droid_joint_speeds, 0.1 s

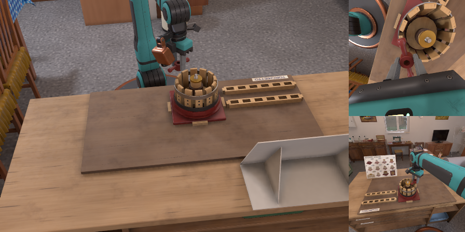R joints -21 -15 110 0 86 66, 469 156 205, 0 -1 -100, 70 71 0, 33. Camera 1721 183 1049, -75 -3 -66, 0 100 -4

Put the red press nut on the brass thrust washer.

[-0.21, 0.12, -0.13, -0.10, 0.02, -1.08, 0.79]
